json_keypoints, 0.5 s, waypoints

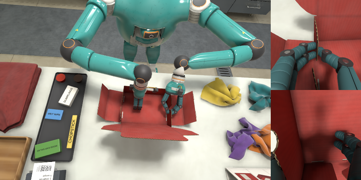R 505 -46 17, 3 1 -100, 100 -4 3, 80, tips 0 -49 146, 12 48 146, -12 47 146. L 578 107 53, 77 -13 -63, -15 -99 2, 0, tips 0 9 145, 12 -6 145, -12 -5 147. Base. Camera 807 -104 742, -44 6 -90, -2 100 7
{"right": {"points": [501.4, -46.8, 136.9, 454.9, -43.9, 15.6, 554.5, -48.0, 18.3], "thumb": [0.0, -49.0, 145.6], "index": [11.5, 48.1, 146.4], "middle": [-11.5, 47.5, 146.4]}, "left": {"points": [485.9, 122.1, 128.5, 576.4, 97.2, 53.1, 579.3, 117.0, 52.7], "thumb": [0.0, 8.7, 145.2], "index": [11.5, -5.8, 145.3], "middle": [-11.5, -4.9, 146.6]}, "base": [0.0, 0.0, 0.000]}

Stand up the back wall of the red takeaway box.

{"right": {"points": [503.7, -47.7, 130.3, 453.8, -44.8, 9.8, 556.0, -49.2, 10.8], "thumb": [0.0, -48.9, 145.8], "index": [11.5, 48.5, 146.4], "middle": [-11.5, 51.5, 147.4]}, "left": {"points": [478.7, 116.5, 113.6, 571.4, 97.0, 39.3, 573.6, 116.9, 39.5], "thumb": [0.0, -5.1, 138.4], "index": [11.5, 2.9, 141.8], "middle": [-11.5, 6.0, 141.5]}, "base": [0.0, -0.1, 0.000]}
